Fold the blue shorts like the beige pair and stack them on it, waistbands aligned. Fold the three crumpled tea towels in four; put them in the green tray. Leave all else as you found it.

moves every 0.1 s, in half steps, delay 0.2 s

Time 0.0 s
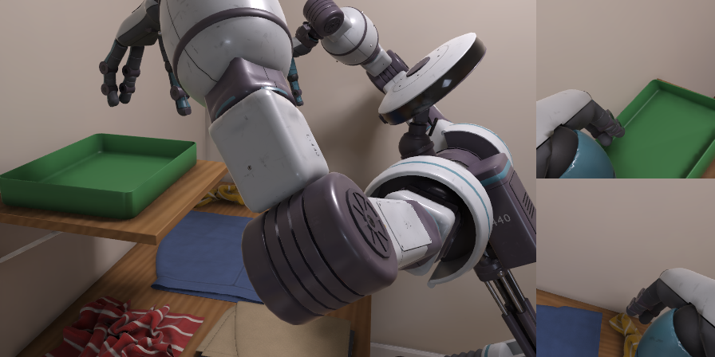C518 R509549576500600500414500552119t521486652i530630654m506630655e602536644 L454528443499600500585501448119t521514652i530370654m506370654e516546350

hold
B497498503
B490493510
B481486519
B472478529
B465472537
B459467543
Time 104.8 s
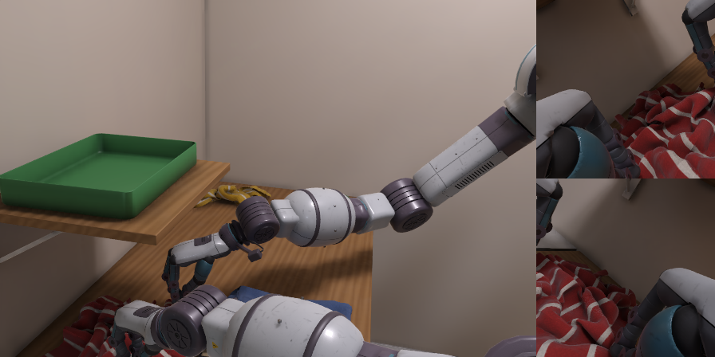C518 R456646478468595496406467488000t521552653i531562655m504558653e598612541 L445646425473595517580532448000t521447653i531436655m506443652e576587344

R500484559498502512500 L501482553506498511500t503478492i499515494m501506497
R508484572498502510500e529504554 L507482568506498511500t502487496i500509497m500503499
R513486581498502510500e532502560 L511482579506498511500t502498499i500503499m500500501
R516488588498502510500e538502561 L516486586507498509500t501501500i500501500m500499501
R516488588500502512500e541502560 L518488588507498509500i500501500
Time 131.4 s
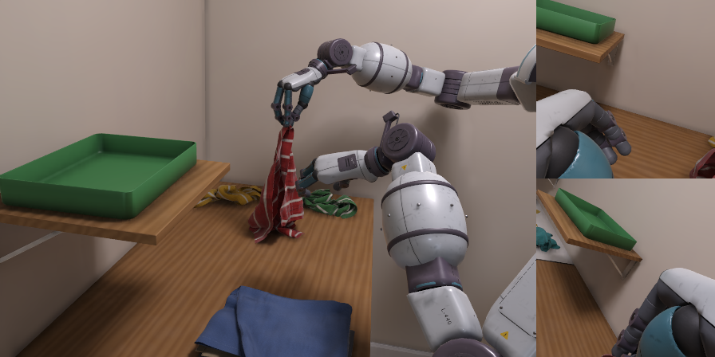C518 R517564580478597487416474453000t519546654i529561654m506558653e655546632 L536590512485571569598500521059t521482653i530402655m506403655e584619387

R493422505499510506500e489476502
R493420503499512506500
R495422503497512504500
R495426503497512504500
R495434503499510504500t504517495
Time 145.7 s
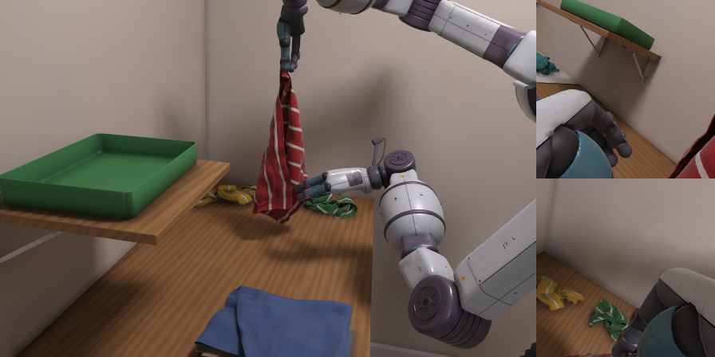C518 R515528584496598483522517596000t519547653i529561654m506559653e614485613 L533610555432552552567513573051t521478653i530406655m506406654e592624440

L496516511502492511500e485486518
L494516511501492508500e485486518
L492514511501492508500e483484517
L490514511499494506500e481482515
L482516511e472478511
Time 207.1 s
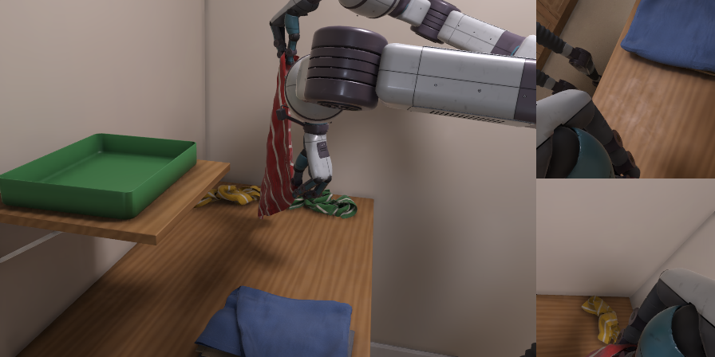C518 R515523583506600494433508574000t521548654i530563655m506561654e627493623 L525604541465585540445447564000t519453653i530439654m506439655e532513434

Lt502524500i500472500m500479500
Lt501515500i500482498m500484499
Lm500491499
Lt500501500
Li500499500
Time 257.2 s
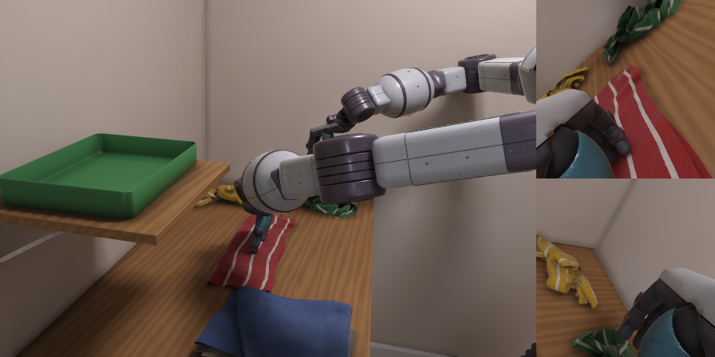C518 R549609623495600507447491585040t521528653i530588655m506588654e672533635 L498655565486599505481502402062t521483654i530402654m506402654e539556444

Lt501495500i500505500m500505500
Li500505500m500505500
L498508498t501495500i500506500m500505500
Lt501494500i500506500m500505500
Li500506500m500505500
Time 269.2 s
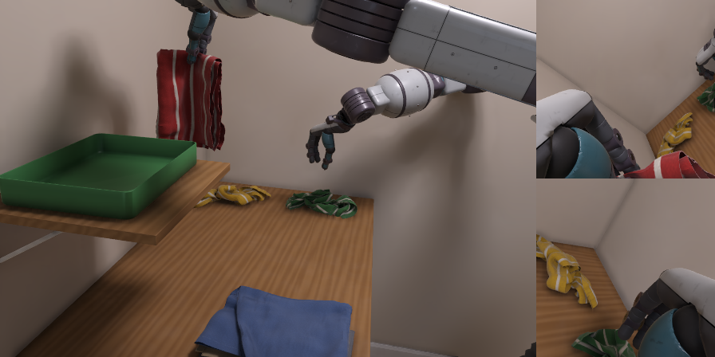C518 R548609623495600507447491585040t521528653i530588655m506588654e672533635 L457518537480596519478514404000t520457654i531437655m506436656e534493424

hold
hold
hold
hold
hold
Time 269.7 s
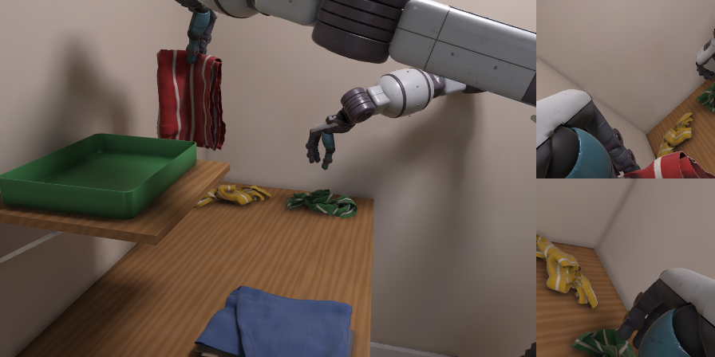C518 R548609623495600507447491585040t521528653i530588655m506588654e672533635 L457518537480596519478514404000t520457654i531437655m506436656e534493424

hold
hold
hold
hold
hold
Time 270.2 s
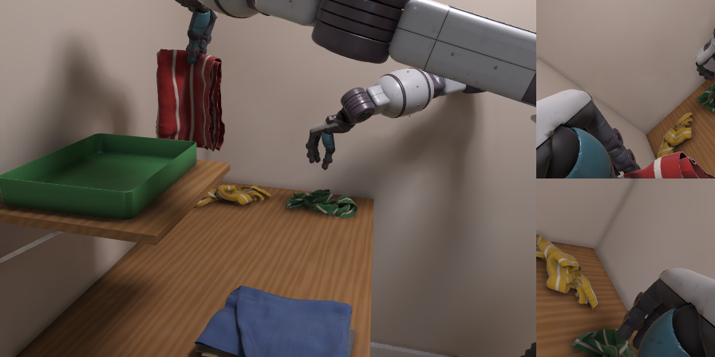C518 R548609623495600507447491585040t521528653i530588655m506588654e672533635 L457518537480596519478514404000t520457654i531437655m506436656e534493424

hold
hold
hold
L496498497
L491498492
L486496489
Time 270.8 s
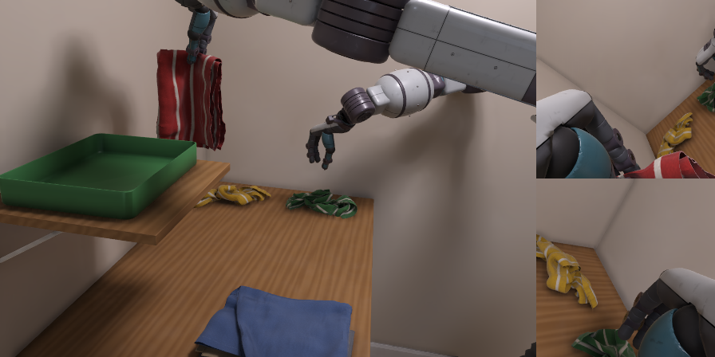C518 R548609623495600507447491585040t521528653i530588655m506588654e672533635 L457518537480596519478514404000t520457654i531437655m506436656e534493424

L484494487502500500500
L483492483502498500500
L477494478e502494498
L476492476502498502500
L476492474
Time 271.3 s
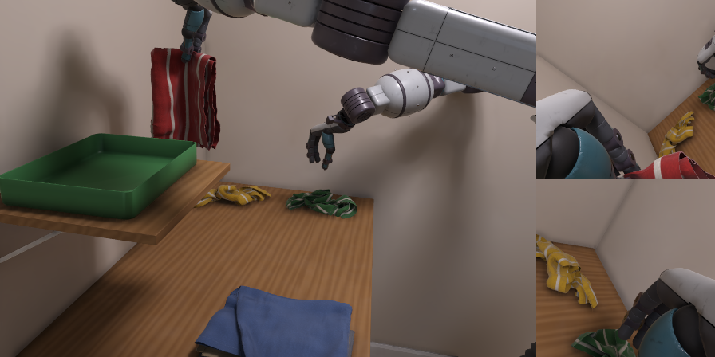C518 R548609623495600507447491585040t521528653i530588655m506588654e672533635 L454517534480596519478515404000t520457654i531437655m506436656e534493425

L473494469502498502500
L469496466
L468496462502498502500
L470496460502498502500
L471496457502496502500
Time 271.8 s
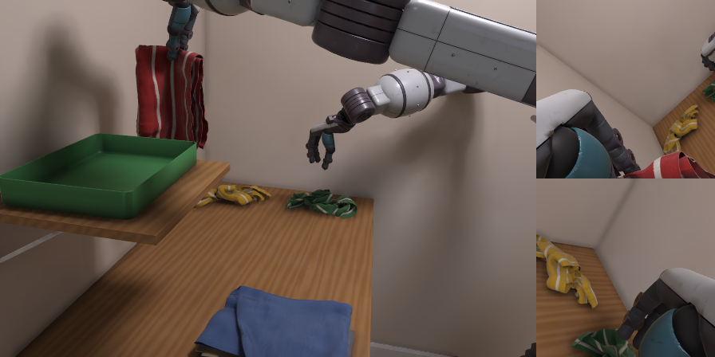C518 R549609623495600507447491585040t521528653i530588655m506588654e672533635 L447515527478595520479516403000t520457654i531437655m506436656e534493424

L473498455e499498484
L473500453502498500500e499500484
L475502455504498499500e499504484
L479506454504500499500
L484510449504500499500
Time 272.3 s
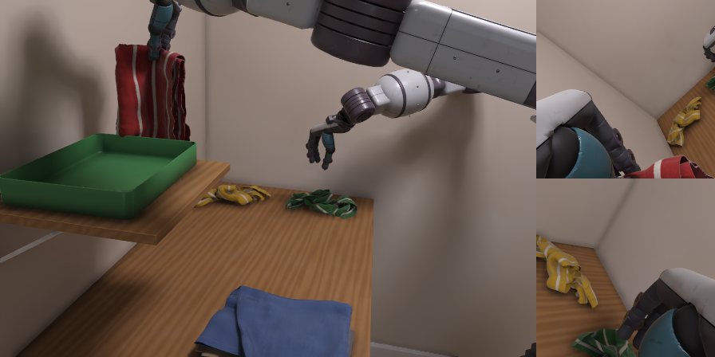C518 R548609623495600507447491585040t521528653i530588655m506588654e672533635 L440515516476595521481517403000t520457654i531437655m506436656e533494420

L487516445
L489514445504498499500
L491512448505498497500
L491516448505500497500
L492518450505500497500e500512462
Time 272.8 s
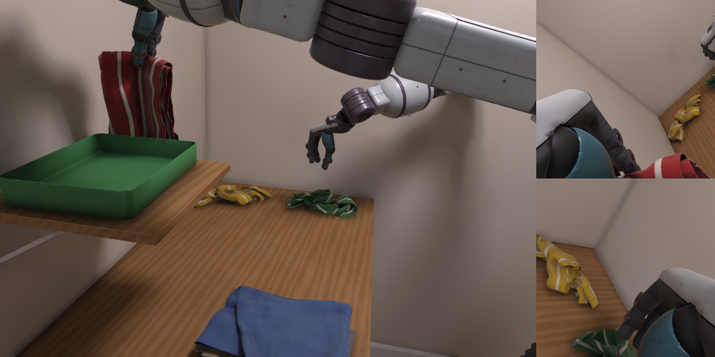C518 R548609623495600507447491585040t521528653i530588655m506588654e672533635 L435517502477594525482521404000t520457654i531437655m506436656e532497411

L490520452504500499500e501512460
L490518452506500499500e500516462
L490526452507500497500
L490524452506500499500
L492528452506500499500
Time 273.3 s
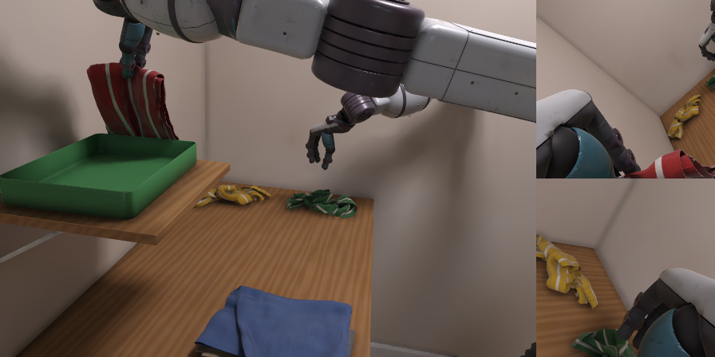C518 R548609623495600507447491585040t521528653i530588655m506588654e672533635 L433521490478593529483525405000t520457654i531437655m506436656e532502400

L492530452506500499500
L494528454507500497500
L493532456505500497500
L491532458504500499500e504520474
L491534458506500499500e504520474
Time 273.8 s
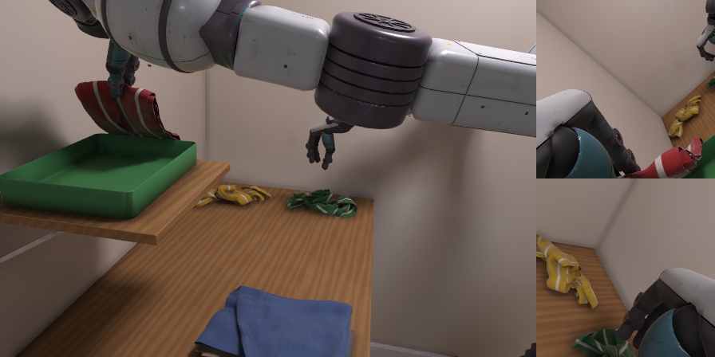C518 R548609623495600507447491585040t521528653i530588655m506588654e672533635 L430529476480592535484532407000t520457654i531437655m506436656e532509391

L493534460506500499500e504522476
L493536460506500499500e504526478
L493538460506500499500e503528480
L493538460506500499500e503526482
L492538462504500499500e502524486
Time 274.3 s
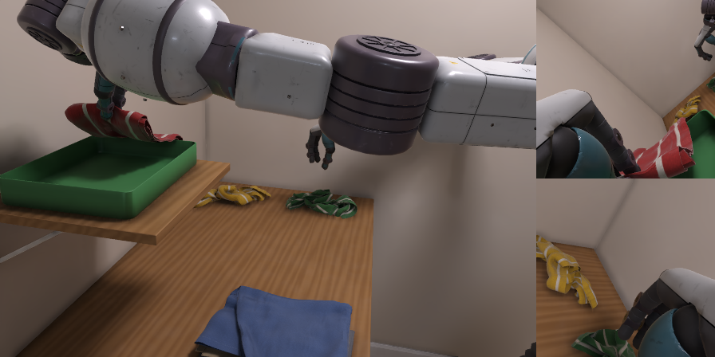C518 R548609623495600507447491585040t521528653i530588655m506588654e672533635 L429537467481590539484536408000t520457654i531437655m506436656e533515384

L492540462504500499500e502526486
L494540464506500499500e502528486
L493536466506500501500e504524489
L495534469504500501500
L496536473504500501500
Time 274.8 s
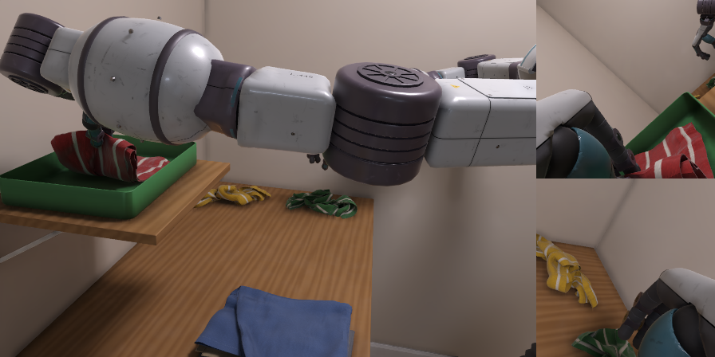C518 R549609623495600507447491585040t521528653i530588655m506588654e672533635 L427548457481588544484541410000t520457654i531437655m506436656e534522380

L496532477e501532496
L495528479504500499500e500528500
L495526481e504520503
L497518483502500500500e502510498
L498516488502500500500e502508498
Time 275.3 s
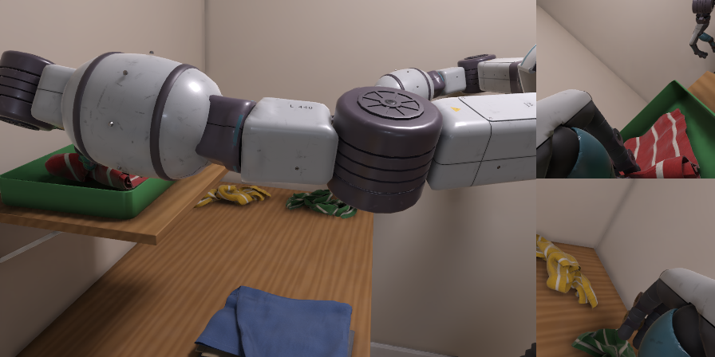C518 R549609623495600507447491585040t521528653i530588655m506588654e672533635 L425557449481586548484545412000t520457654i531437655m506436656e535529378

L500516490e502508498
L499512494
L499504496
L500504498500500500500
L500500500
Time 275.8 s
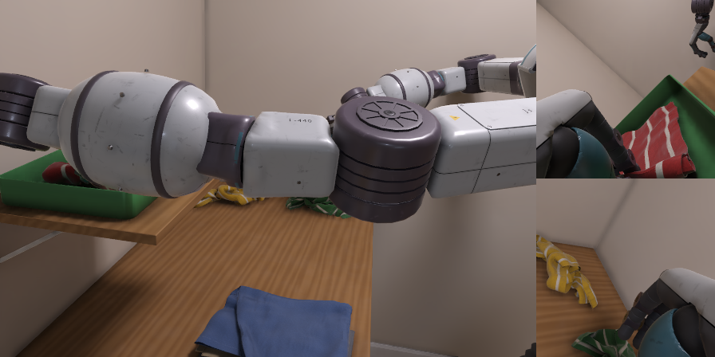C518 R548608623495600507447491585040t521528653i530588655m506588654e672533635 L425561446481585549484547413000t520457654i531437655m506436656e535531378

hold
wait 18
Lt502491497i499503498m500501498
Lt501499498i499492500m500492499
Lt501506499i499491499m500486500
Lt501508500i499484500m500486500
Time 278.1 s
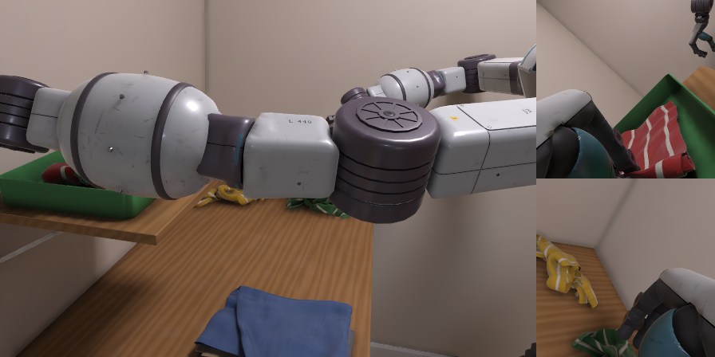C518 R548609623495600507447491585040t521528653i530588655m506588654e672533635 L425562445481585549484547413000t520457654i531437655m506436655e535531378

Li500489500m500491500
Lt500503500
hold
hold
Lm500501500
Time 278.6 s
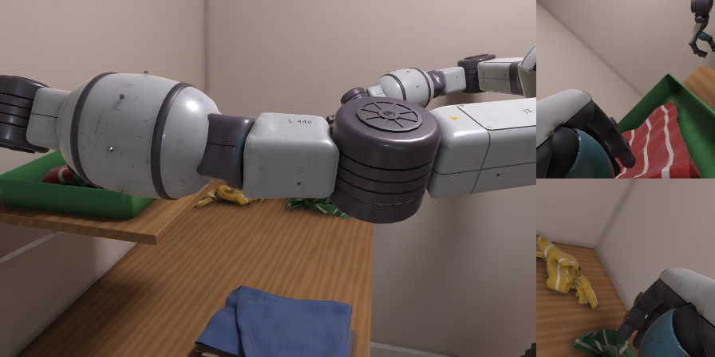C518 R548609623495600507447491585040t521528653i530588655m506588654e672533635 L425562445481585549484547413023t522463653i530421654m506420655e535531378

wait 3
L499496496
L498492489
L497484483
L493480479
L492472476
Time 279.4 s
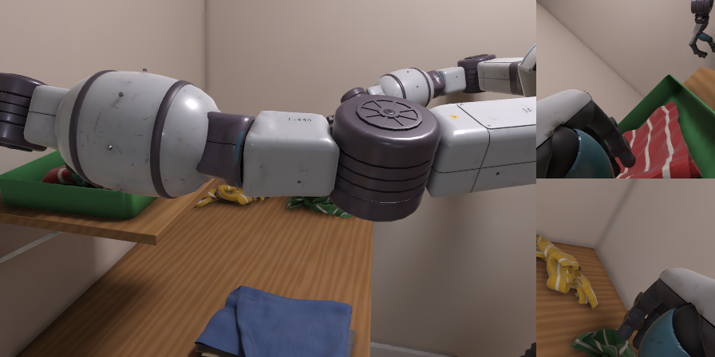C518 R548609623495600507447491585040t521528653i530588655m506588654e672533635 L424561444481585549484547413022t521463653i530421654m506421655e535531378

L492468476
L495466479
L497468483
L502466488
L508466491
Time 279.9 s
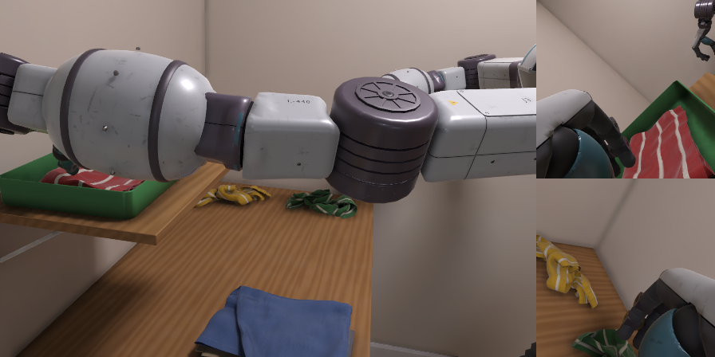C518 R548609623495600507447491585040t521528653i530588655m506588654e672533635 L423553438481585549484547413022t521463653i530421654m506421655e534526381

L513468492
L516466490
L518466491e513488460
L518470491e514488464
L515478492
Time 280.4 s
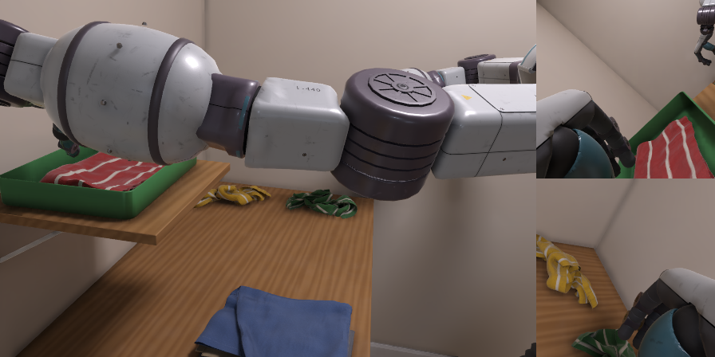C518 R548609623495600507447491585040t521528653i530588655m506588654e672533635 L425544435481585549484547413022t521463653i530421654m506421655e535523376

L513482496
hold
hold
hold
hold
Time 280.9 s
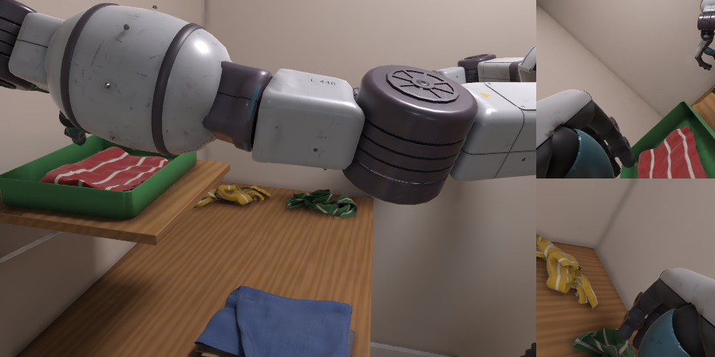C518 R549609623495600507447491585040t521528653i530588655m506588654e672533635 L429539434481585549484547413022t521463653i530421654m506421655e538522369

R500502502500498500500 L508496503500498500500t500502500i500498500m500498500
R498504502 L515494509500496500500t500505500i500495500m500494500
R498504502500496500500 L522494512498494498500t500508500i500492500m500491500
R495506503500494500500 L528492515498492498500t500507500i500493500
R495508505500492498500 L533490520497490495500
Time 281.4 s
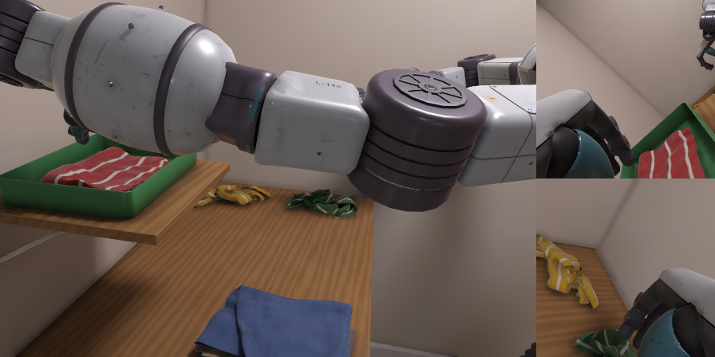C518 R548609623495600507446491584040t521528653i530588655m506588654e672533635 L430539435480585548486546412029t521467653i530417654m506417655e539522366

R493510505500492498500 L538490525497488495500
R493510507500490500500 L544490530497488495500e531494446
R493514507500488500500 L550492531497486495500e532490444
R493514507500488500500 L557490536497484495500e533486447
R490516509500488500500 L560492539495482493500
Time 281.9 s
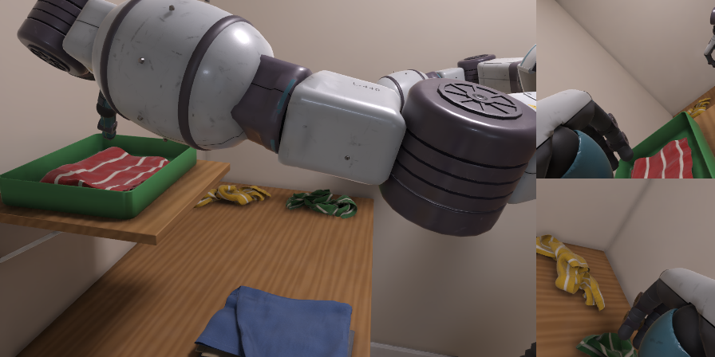C518 R546612624496600507440492579040t521528653i530588655m506588654e672533635 L440536442479588543497543410040t521472653i530412654m506412655e546522353

R488514510500486500500 L564490541495480493500
R488518508500484498500 L563494545495480493500
R488516510500484498500 L565496547495480493500
R488516510500484500500 L563496547495480493500e520464477
R488516510500484500500 L563500547495480491500e517460483
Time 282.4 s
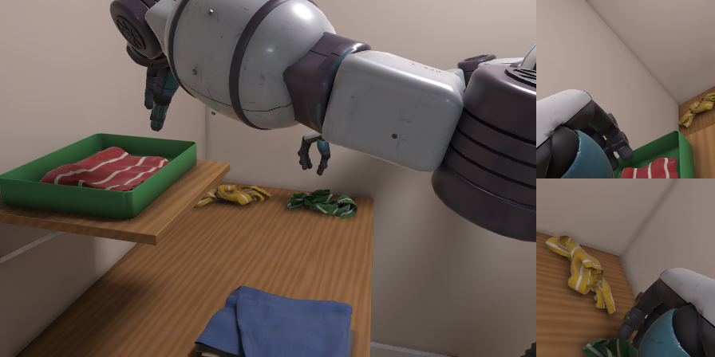C518 R544616626496600507430493571040t521528653i530588655m506588654e672534635 L456534452477591534516538409040t521472653i530412654m506412655e554517341

R488516510500486500500 L563500547498478489500e512462490
R488514508500486500500 L562502551500478488500e509466493
R488516508500484500500 L562508551502478486500e506468499
R488516510500484498500 L562512553503478484500
R488514508500484498500 L564514553503476484500
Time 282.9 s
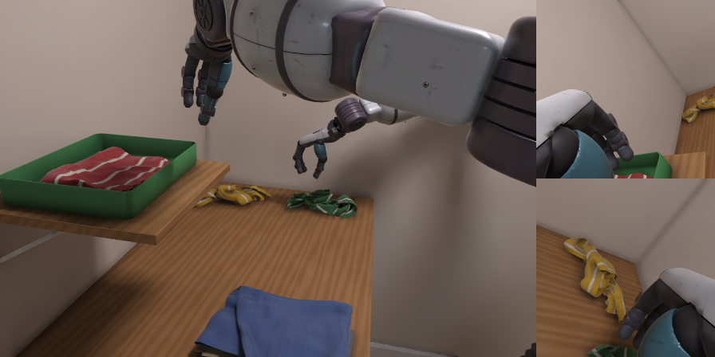C518 R540620629496600506420493560040t521528653i530588655m506588654e672534635 L473534465479594527537533413040t521472653i530412654m506412655e558508337

R490518509500484500500 L564524553503476484500
R488516508500484500500 L562524555505476485500
R490516509500486500500 L560524555503476484500e486480522
R489516506500486500500 L558526552503476484500e483482528
R490516509500484498500 L556528550503476484500e478492533
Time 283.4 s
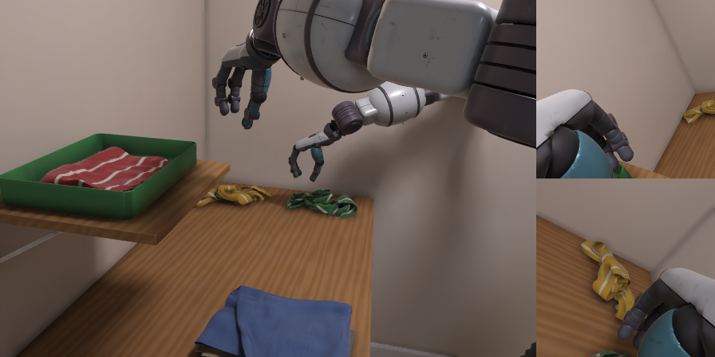C518 R537624631496600506412494548040t521528653i530588655m506588654e671535635 L489540479486595526559529425040t521472653i530412654m506412655e557502339

R488514508500484498500 L553530549503476484500e476496536
R490516509500484498500 L549534547503478484500e473500540
R488514510500484500500 L545528544503478484500e475498538
R490516509500486500500 L540532539505476485500e476506536
R490512509500486500500 L538528539508474487500e476514534
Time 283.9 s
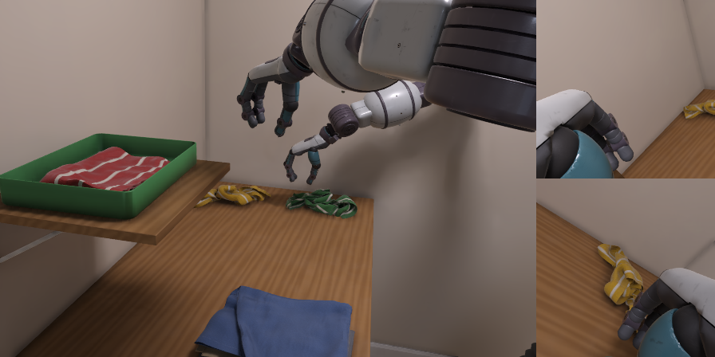C518 R535628633497600506406495535040t521528653i530588655m506588654e669536635 L504547493494596527577521440040t521472653i530412654m506412655e551499348

R493516507500484500500 L535534534512474490500e479522531
R491514507502484500500 L535534534514474490500e479526529
R488512508502484500500 L533534532516474490500e479530529
R490516509500484498500 L533540532516474490500e477538531
R490514509500484500500 L531540532515474492500e478536535
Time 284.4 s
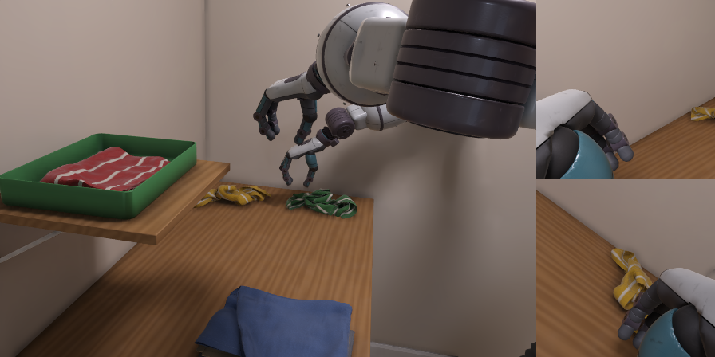C518 R532632635496600506402495521040t521528653i530588655m506588654e667537635 L514555503498593536591517462040t521472653i530412654m506412655e545503356

R490512509500486500500 L531538532513474492500
R493516507500486500500 L530544527514474490500
R491516507500484500500 L528546527514474490500
R491512507502484498500 L524542524515474492500
R491512507502486498500 L522540524513476492500e483542542
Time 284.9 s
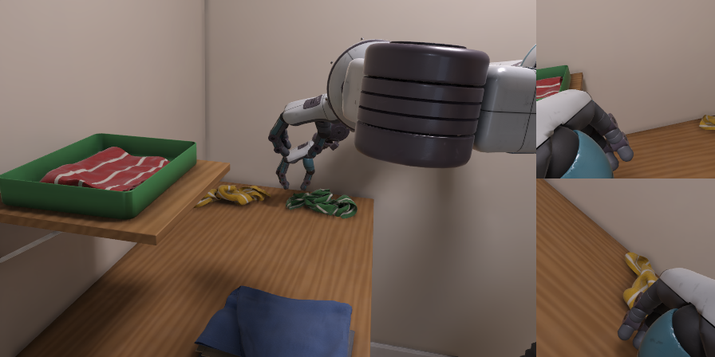C518 R530636638496600506400496507040t521528653i530588655m506588654e663539634 L521566511495588548599512488040t521472653i530412654m506412655e540513366

R493512507500488500500 L519540519512478492500e485538538
R493510507500488500500e488500498 L515536517511480494500e488538534
R495508505500490500500e488498498 L514534514509482493500e491538529
R495506503500490500500 L510530512509484495500e494534525
R497506504500492500500 L509526510507486495500
